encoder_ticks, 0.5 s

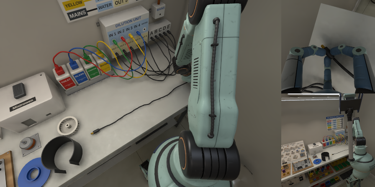R joints 34 39 122 -96 31 -22, 296 -384 23, -10 -60 -79, 12 78 -61, 14, tips 0 -15 131, 14 6 132, -14 6 132. Torso joints 307. Base. Head -32 58. Camera 28 174 695, 45 -28 -85, -53 -85 0
2438,2497,3439,951,2400,1793,14,0,-15,131,14,6,132,-14,6,132,307,0,0,2048,1685,2707

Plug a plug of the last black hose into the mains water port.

2439,2452,3448,1012,2398,1721,0,0,-13,130,7,4,128,-7,3,128,307,0,0,2048,1685,2707
